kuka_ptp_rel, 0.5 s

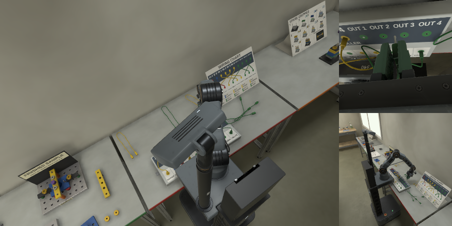R joints 30 33 108 -7 61 153, 373 -201 128, -37 9 -93, 1 -99 -10, 12. Torso joints 581. Base. Camera -250 318 1287, 55 -22 -81, -53 -84 -13

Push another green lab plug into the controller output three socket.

PTP_REL {A1 1.15, A2 2.69, A3 4.71, A4 -7.93, A5 -1.62, A6 7.60}
GRIP(0.0)
